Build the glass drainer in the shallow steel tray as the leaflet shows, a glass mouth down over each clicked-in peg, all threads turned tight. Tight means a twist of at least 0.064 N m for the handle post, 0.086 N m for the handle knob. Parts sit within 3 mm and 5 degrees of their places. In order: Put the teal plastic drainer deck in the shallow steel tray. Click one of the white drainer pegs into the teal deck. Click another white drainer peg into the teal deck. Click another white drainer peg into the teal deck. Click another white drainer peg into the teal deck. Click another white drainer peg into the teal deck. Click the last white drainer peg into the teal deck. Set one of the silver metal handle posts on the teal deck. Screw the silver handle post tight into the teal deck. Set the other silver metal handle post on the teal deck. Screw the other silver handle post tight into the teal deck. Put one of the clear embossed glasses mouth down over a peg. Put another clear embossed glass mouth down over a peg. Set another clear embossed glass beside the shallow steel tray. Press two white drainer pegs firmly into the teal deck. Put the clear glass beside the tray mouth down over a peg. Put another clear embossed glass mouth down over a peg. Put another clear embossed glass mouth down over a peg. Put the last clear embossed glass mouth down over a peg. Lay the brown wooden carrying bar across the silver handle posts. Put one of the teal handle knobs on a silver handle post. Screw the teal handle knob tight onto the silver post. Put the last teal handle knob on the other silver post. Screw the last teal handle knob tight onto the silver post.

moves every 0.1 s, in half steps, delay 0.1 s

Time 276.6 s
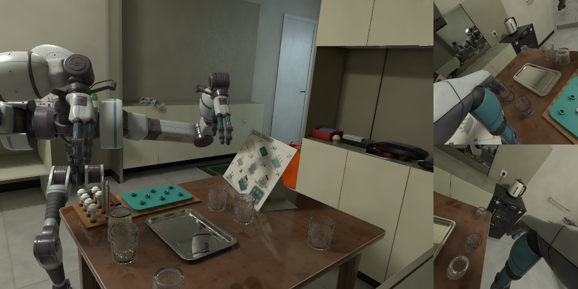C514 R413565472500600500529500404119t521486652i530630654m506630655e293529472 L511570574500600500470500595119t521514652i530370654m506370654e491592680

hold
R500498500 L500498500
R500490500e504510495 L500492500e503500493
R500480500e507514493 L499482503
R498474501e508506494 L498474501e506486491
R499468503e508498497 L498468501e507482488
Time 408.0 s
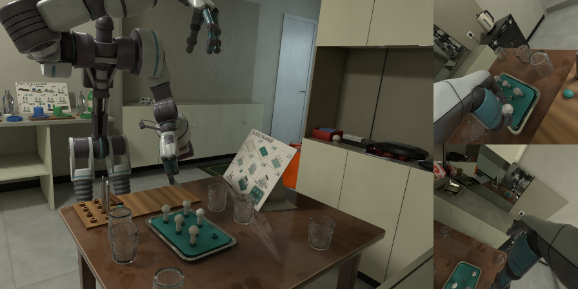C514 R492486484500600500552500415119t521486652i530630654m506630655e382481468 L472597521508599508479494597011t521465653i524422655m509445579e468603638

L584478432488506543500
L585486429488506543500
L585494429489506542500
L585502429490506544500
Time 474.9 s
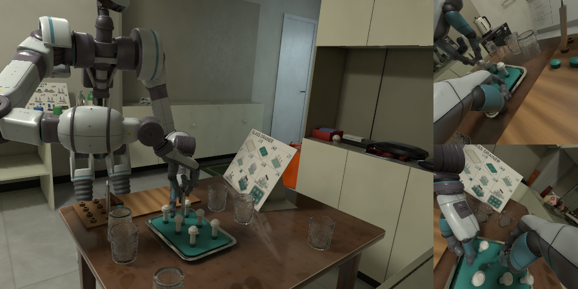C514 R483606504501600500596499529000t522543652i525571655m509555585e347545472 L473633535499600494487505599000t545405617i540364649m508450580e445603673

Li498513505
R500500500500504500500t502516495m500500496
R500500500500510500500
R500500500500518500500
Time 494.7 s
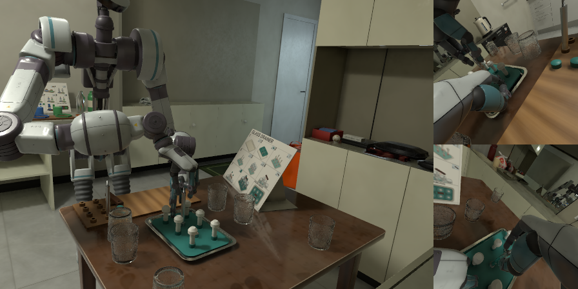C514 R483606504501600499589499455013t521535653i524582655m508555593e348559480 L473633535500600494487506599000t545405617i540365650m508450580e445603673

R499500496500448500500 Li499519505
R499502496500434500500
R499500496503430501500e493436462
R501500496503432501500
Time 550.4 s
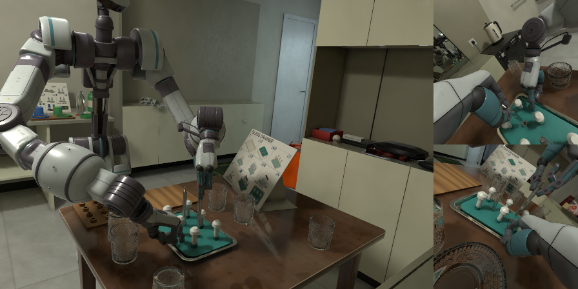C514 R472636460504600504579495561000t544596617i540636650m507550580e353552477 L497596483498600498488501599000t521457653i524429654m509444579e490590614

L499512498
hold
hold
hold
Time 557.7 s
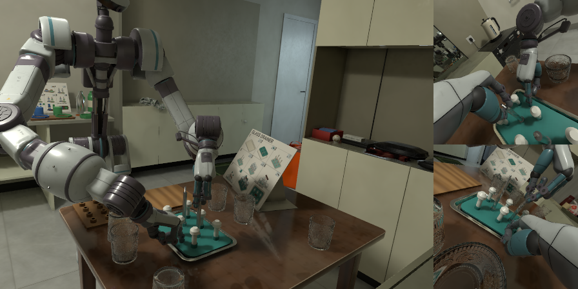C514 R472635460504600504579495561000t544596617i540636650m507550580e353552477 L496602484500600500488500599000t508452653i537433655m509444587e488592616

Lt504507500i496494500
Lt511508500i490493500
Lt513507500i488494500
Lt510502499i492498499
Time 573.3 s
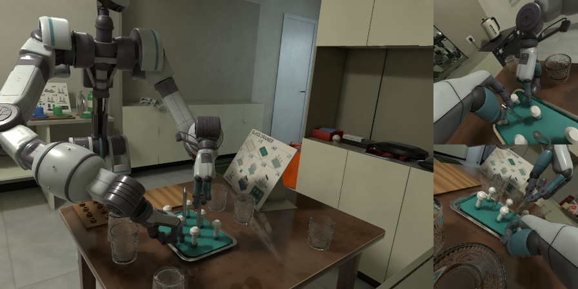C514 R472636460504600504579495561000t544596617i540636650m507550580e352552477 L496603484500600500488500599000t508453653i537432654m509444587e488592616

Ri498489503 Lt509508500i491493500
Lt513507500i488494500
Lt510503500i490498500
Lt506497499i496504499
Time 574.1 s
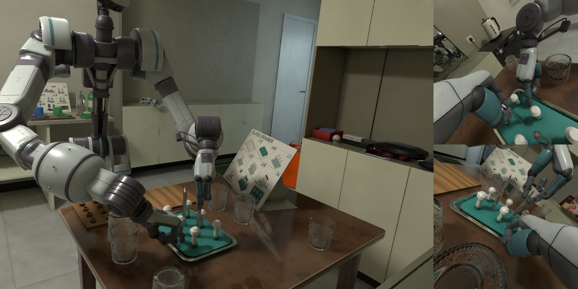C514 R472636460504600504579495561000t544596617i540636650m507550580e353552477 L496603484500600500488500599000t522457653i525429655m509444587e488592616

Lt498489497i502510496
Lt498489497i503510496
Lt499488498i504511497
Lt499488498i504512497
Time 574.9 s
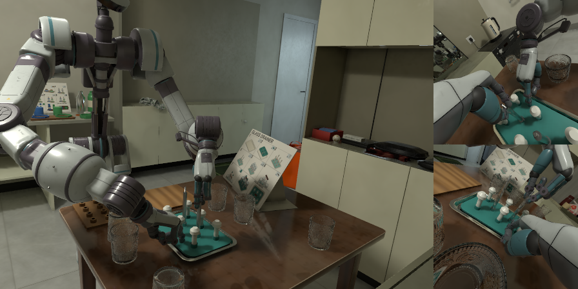C514 R472636460504600504579495561000t544596617i540636650m507550580e352552477 L496603484500600500488500599000t513452653i533433655m509444587e488592616

Lt494500499i504500499
Lt495502500i503498500
Lt500505500i499495500
Ri498489503 Lt507508500i494493500
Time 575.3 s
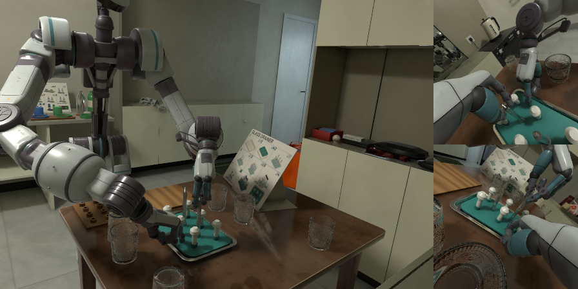C514 R472636460504600504579495561000t544596617i540636650m507550580e352553477 L496603484500600500488500599000t508453652i537431654m509444587e488592616

Lt512508500i489493500
Lt512506500i489495500
Lt508500500i494501500
Lt504492499i498507499
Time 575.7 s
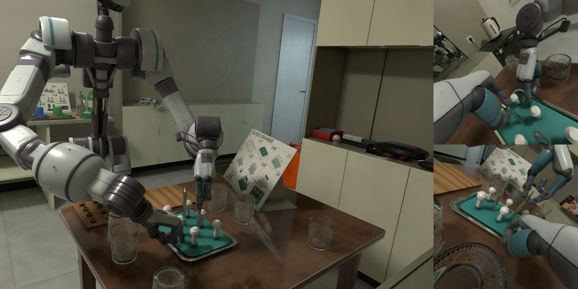C514 R472636460504600504579495561000t544596617i540636649m507550580e353552477 L496603484500600500488500599006t521460652i524425654m509444587e488592616

Ri498489504 Lt502488498i501512498
Lt499489498i502512497
hold
Lt498490498
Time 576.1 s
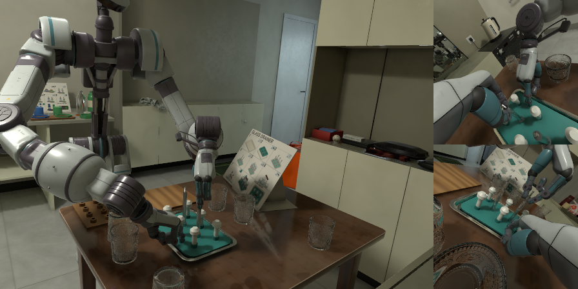C514 R472636460504600504579495561000t544596617i540636649m507550580e353552477 L496603484500600500488500599000t521456653i525429654m509444587e488592616

Lt498489497i503510496
Li504511496
Lt498488497
Ri498488504 Lt498487498i503512497
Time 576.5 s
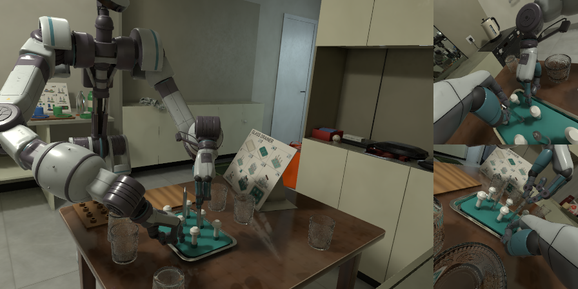C514 R472636460504600504579495561000t544596617i540636650m507550580e352552477 L496603484500600500488500599000t518455653i529429654m509444587e488592616

Lt499487498i503512497
Li502512497
Lt497497499i503504499
Lt495500500i503501500
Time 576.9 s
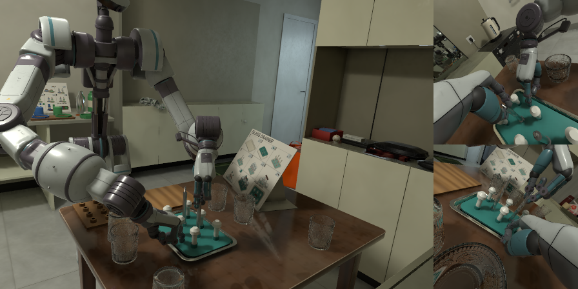C514 R472636460504600504579495561000t544596617i540636650m507550580e353552477 L496603484500600500488500599000t512452653i534433655m509444587e488592616

Lt494501500i504499500
Lt498503500i502497500
Lt504506500i496494500
Lt510508500i490492500
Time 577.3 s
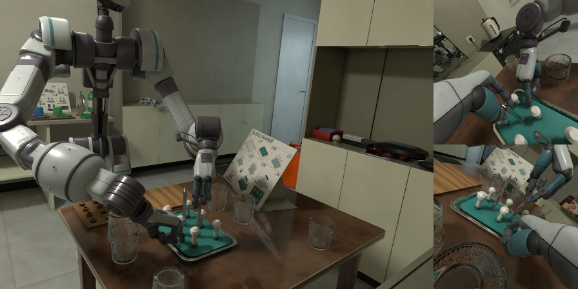C514 R472636460504600504579495561000t544596617i540636650m507550580e352552477 L496603484500600500488500599000t509454653i536430654m509444587e488592616

Lt513507500i488494500
Lt510502499i492499499
Lt506495499i497505499
Lt502489498i500510498
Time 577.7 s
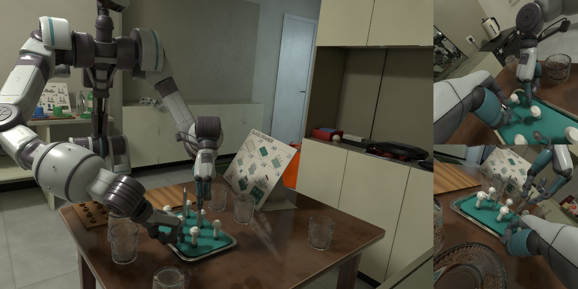C514 R472636460504600504579495561000t544596617i540636650m507550580e352552477 L496603484500600500488500599003t522459652i524426654m509444587e488592616

Lt501488498i501512498
Lt499490497i502511497
Lt498490498
Li503511496
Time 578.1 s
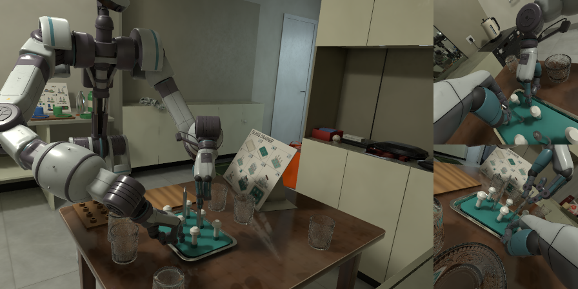C514 R472636460504600504579495561000t544596617i540636650m507550580e353552477 L496603484500600500488500599000t521456653i525429654m509444587e488592616

Lt498489497i504511496
Lt498488497i504511497
Lt498487497i503511497
Lt499487498i503512497
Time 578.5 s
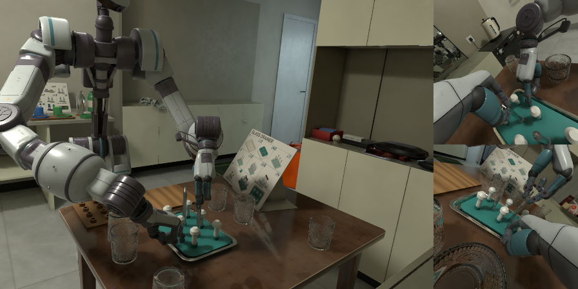C514 R472636460504600504579495561000t544596617i540636650m507550580e353552477 L496603484500600500488500599000t516454653i529430655m509444587e488592616

Lt500487498
Li501512497
Lt496499499i503502499
Lt494501499i504499499
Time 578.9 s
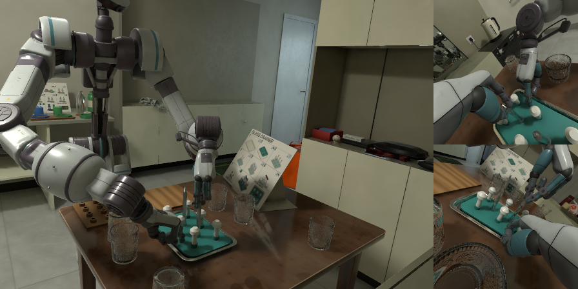C514 R472636460504600504579495561000t544596617i540636650m507550580e353552477 L496603484500600500488500599000t512451653i534433655m509444587e488592616

Lt496503500i503497499
Lt501506500i498495500
Lt508508500i492493500
L501504497t513507500i489493500
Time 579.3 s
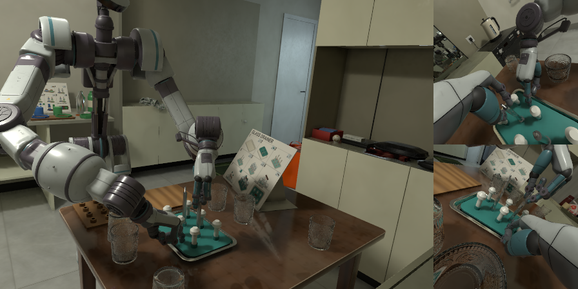C514 R472636460504600504579495561000t544596617i540636650m507550580e352552477 L496603484500600500488500599000t511456652i533428654m509444587e488592616

Lt511504500i490496500
Lt507498500i495502500
Lt503492499i499509499
Lt502488498i501512498
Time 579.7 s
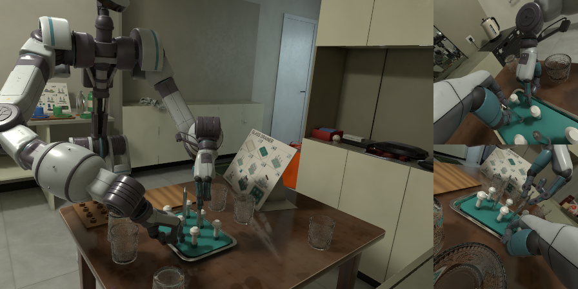C514 R472636460504600504579495561000t544596617i540636650m507550580e352552477 L496603484500600500488500599001t522457652i524427654m509444587e488592616

Lt499489497i502511497
hold
Lt498490497
Lt498489498i503511497
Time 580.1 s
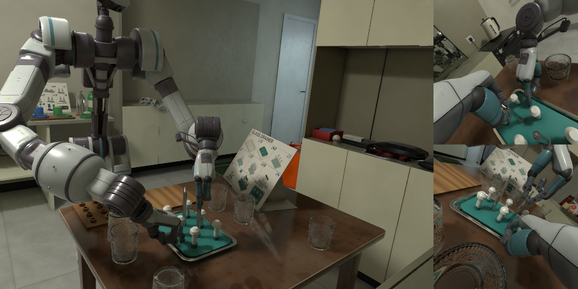C514 R472636460504600504579495561000t544596617i540636650m507550580e352552477 L496603484500600500488500599000t520456652i525429654m509444587e488592616

L504502499t498488498i504511497
Lt498487498i504511497
Li504512496
Lt499487497i502512496
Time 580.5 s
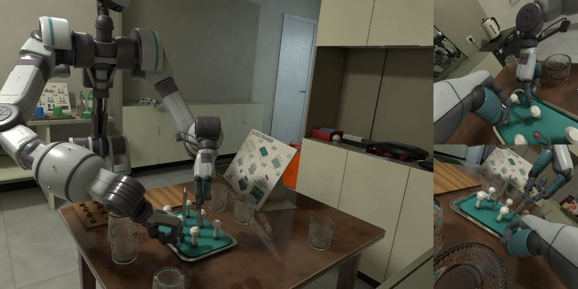C514 R472636460504600504579495561000t544596617i540636650m507550580e353552477 L496603484500600500488500599000t516454653i531430655m509444587e488592616

Li501512496
Ri497489503 Lt496497500i502503500
Lt494500500i504501500
Lt495502500i504499500
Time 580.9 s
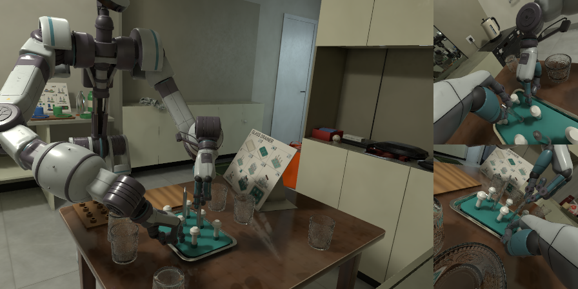C514 R472636460504600504579495561000t544596617i540636649m507550580e353552477 L496603484500600500488500599000t510451653i535432655m509444587e488592616

Lt499504499i501497499
Lt506507500i495493500
Ri498488504 Lt511508500i489492500
Lt512507500i488494500
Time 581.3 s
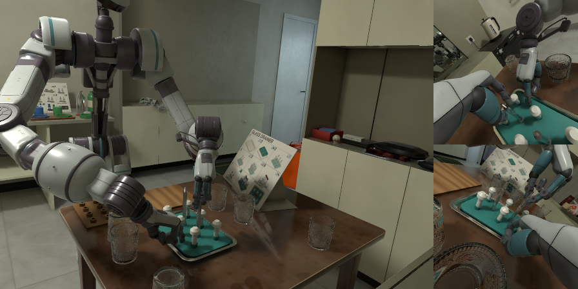C514 R472636460504600504579495561000t544596617i540636649m507550580e353552477 L496603484500600500488500599002t514457653i531426654m509444587e488592616

Lt509501499i493500499
Lt505494499i498507499
Lt502489498i501512498
Lt499489498i501512498
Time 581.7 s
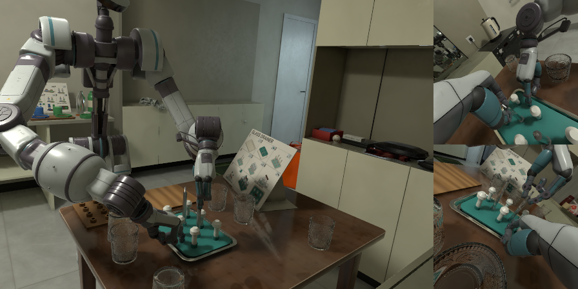C514 R472636460504600504579495561000t544596617i540636649m507550580e353552477 L496603484500600500488500599001t523457652i524428654m509444587e488592616

L501504497
Lt498490498i502510497
Lt498489497i503510496
Lt498488497i504511496
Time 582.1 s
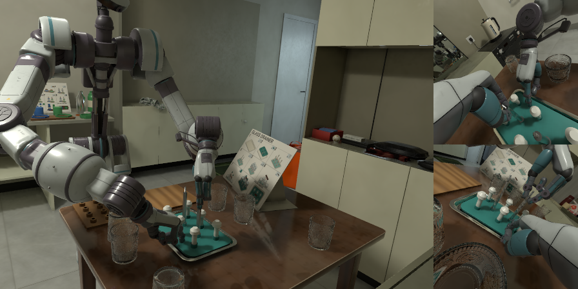C514 R472636460504600504579495561000t544596617i540636649m507550580e353552477 L496603484500600500488500599000t519456653i525429654m509444587e488592616

Lt498488497i504511496
Ri498488505 Lt499487498i504511497
Li503512497
Lt501487498i502512497
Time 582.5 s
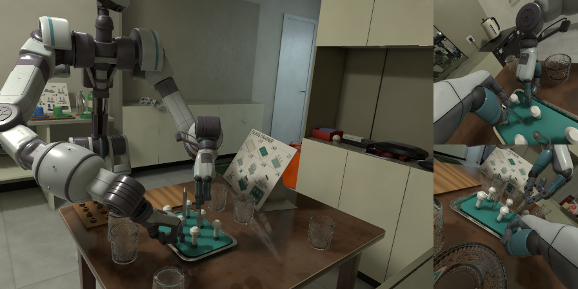C514 R472636460504600504579495561000t544596617i540636650m507550580e353552477 L496603484500600500488500599000t515453653i531431655m509444587e488592616

Ri498489504 Lt496497500i502504500
Ri498488503 Lt495499499i503501499
Lt494501499i504499499
Ri498489503 Lt498503499i503498499
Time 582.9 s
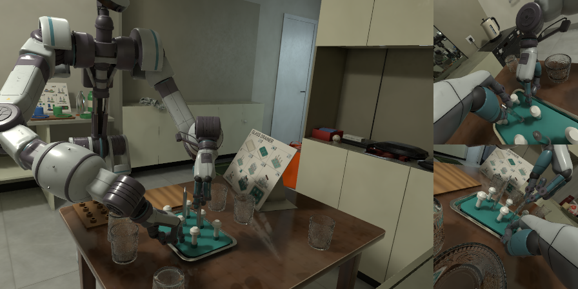C514 R472636460504600504579495561000t544596617i540636650m507550580e352553477 L496603484500600500488500599000t509451652i536433654m509444587e488592616

Lt503506500i498494500
Lt509508500i491493500
Lt513507500i488493500
Lt511503500i491498500
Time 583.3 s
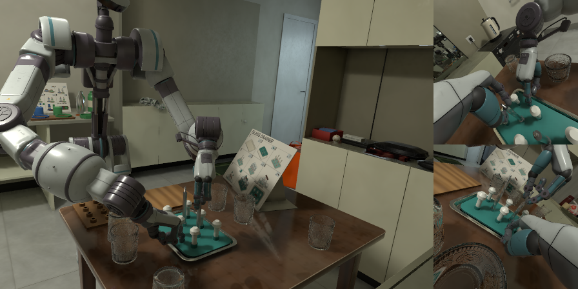C514 R472636460504600504579495561000t544596617i540636650m507550580e353553477 L496603484500600500488500599004t516459652i529425654m509444587e488592616

Lt506497499i496504499
Ri498490503 Lt503490499i500510499
Lt501488498i501512498
Lt499489498
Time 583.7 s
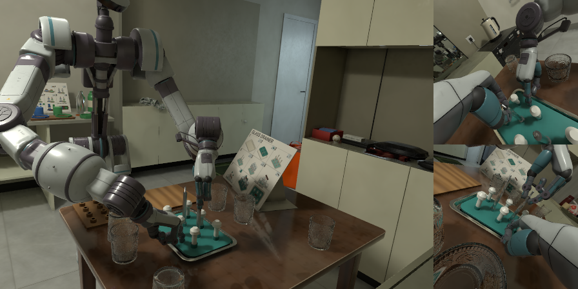C514 R472636460504600504579495561000t544596617i540636650m507550580e352552477 L496603484500600500488500599000t522457653i524428654m509444587e488592616

Li502510497
Lt498489497
Lt498489497i504511496
Ri498489504 Lt498488497i504511496
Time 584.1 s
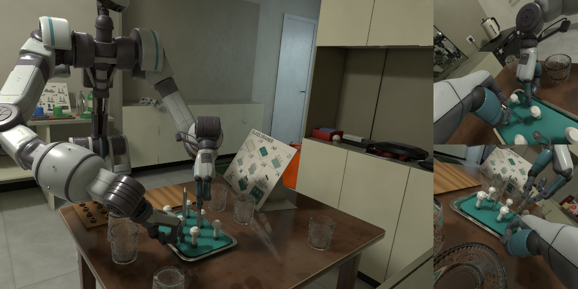C514 R472636460504600504579495561000t544596617i540636649m507550580e352552477 L496603484500600500488500599000t519456653i526429654m509444587e488592616

Lt498487498i504511497
Lt499487498i503512497
Lt500487498i502512497
hold
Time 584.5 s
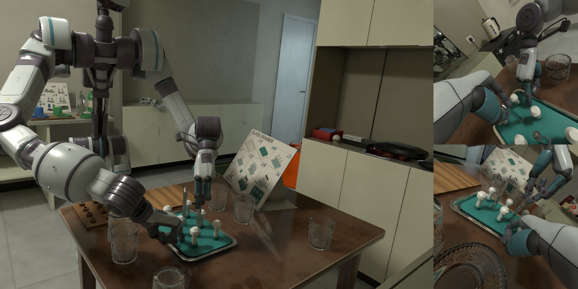C514 R472636460504600504579495561000t544596617i540636650m507550580e352552477 L496603484500600500488500599000t514453653i532432655m509444587e488592616

Lt496498499i502502499
Lt494500499i504500499
Lt495502500i504498500
Lt500505500i500496500
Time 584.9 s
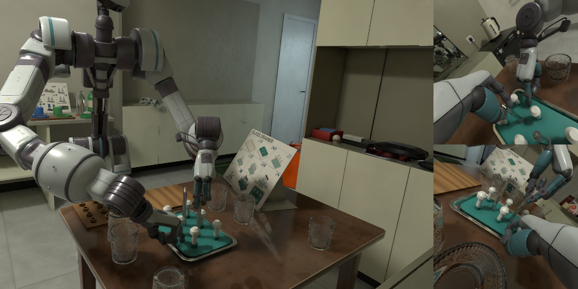C514 R472636460504600504579495561000t544596617i540636650m507550580e352553477 L496603484500600500488500599000t508452652i536432654m509444587e488592616

Ri498488503 Lt507508500i494493500
Lt513508500i489493500
Lt512506500i489495500
Lt508499500i494501500
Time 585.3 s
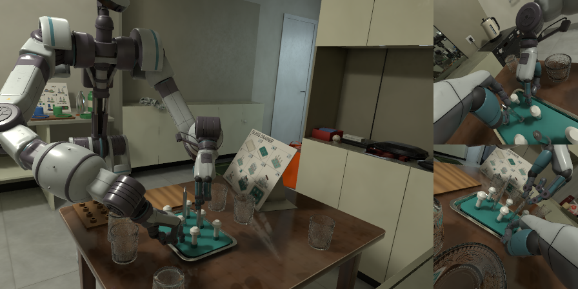C514 R472636460504600504579495561000t544596617i540636649m507550580e353552477 L496603484500600500488500599005t519460653i526425654m509444587e488592616

Ri498488504 Lt504492499i499508499
Lt502488498i501512498
Lt499489497i501511497
hold
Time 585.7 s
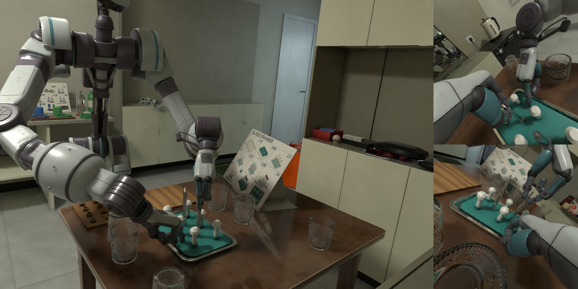C514 R472636460504600504579495561000t544596617i540636649m507550580e353552477 L496603484500600500488500599000t522457653i524429655m509444587e488592616

Lt498490497i502510496
Lt498489498i503510497
Ri498488505 Lt498488498i504511497
Lt498487498i504511497
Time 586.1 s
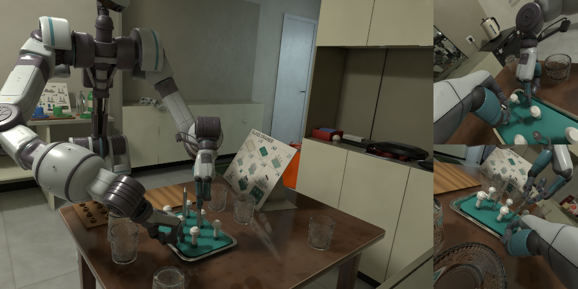C514 R472636460504600504579495561000t544596617i540636649m507550580e353552477 L496603484500600500488500599000t518455653i526429655m509444587e488592616

Lt499487497i504512496
Ri498489504 Lt499487497i503512496
Ri498490503 Li502512496
Ri498489503 Lt496497500i502504500
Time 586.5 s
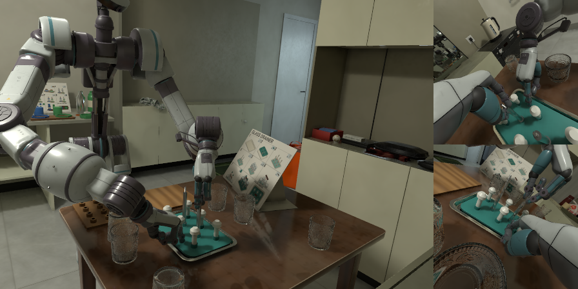C514 R472635460504600504579495561000t544596617i540636650m507550580e352552477 L496603484500600500488500599000t513452653i533432654m509444587e488592616

Lt495500500i504501500
Ri498489503 Lt495501500i504499500
Lt499503499i502497499
Lt504507500i496494500
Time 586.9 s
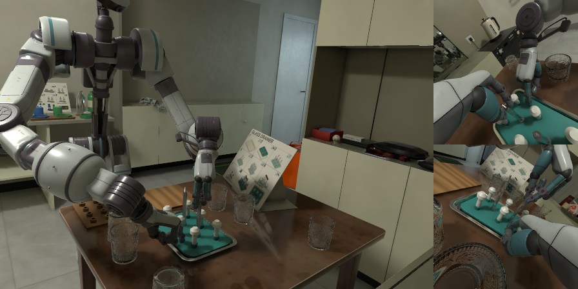C514 R472636460504600504579495561000t544596617i540636650m507550580e352552477 L496603484500600500488500599000t508452653i537432654m509444587e488592616

Lt510508500i490492500
Lt513507500i488494500
Lt510502500i492499500
Lt505496499i497505499
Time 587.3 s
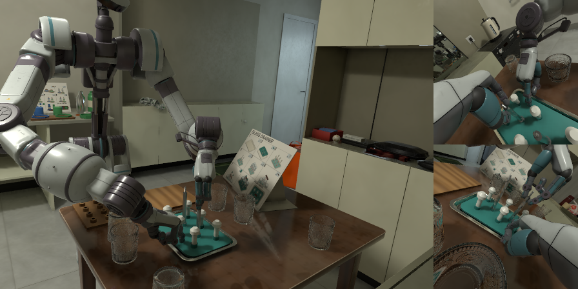C514 R472636460504600504579495561000t544596617i540636649m507550580e353552477 L496603484500600500488500599005t521460653i525424654m509444587e488592616

Lt502490498i500511498
Lt501488498i501512498
Lt499490498
Lt498490498i502510497
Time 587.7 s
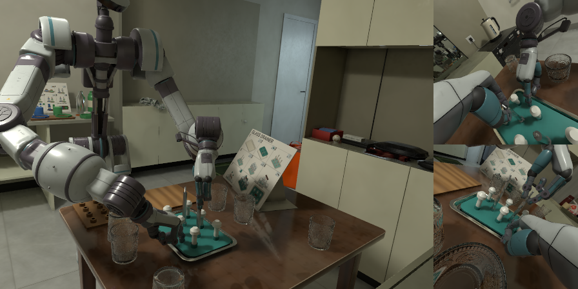C514 R472636460504600504579495561000t544596617i540636649m507550580e353552477 L496603484500600500488500599000t522457653i524429655m509444587e488592616

Lt498489497i503510496
Lt498488497i504511496
Lt498488497i504511496
Lt498487498i504511497
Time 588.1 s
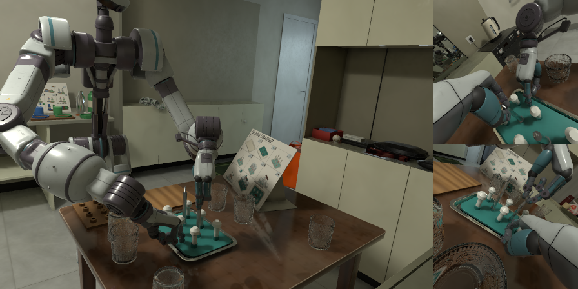C514 R472636460504600504579495561000t544596617i540636649m507550580e353552477 L496603484500600500488500599000t518455653i528429654m509444587e488592616

Lt499487498i503512497
Lt500487498i502512497
Ri498489504 Li500512496
Lt495498499i503502499
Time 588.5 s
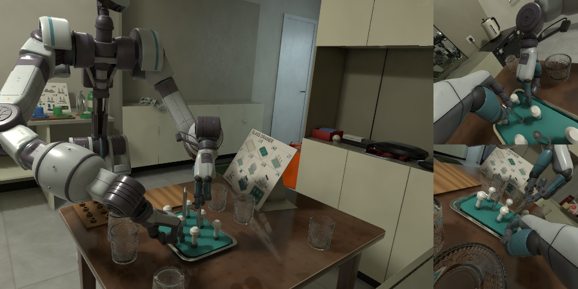C514 R472636460504600504579495561000t544596617i540636649m507550580e353552477 L496603484500600500487500599000t514452654i533432655m509444587e488592616

Lt493500499i504500499
Lt495502499i503498499
Lt501505500i499495500
Lt508508500i493493500
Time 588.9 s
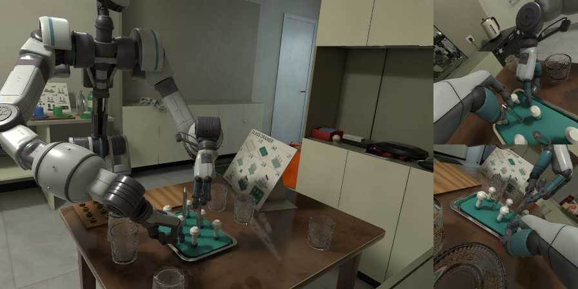C514 R472636460504600504579495561000t544596617i540636650m507550580e352553477 L496603484500600500488500599000t508453653i536431654m509444587e488592616

Lt513508500i489493500
Lt512504500i490497500
Lt507498499i494502499
L502504499t503491499i499509499
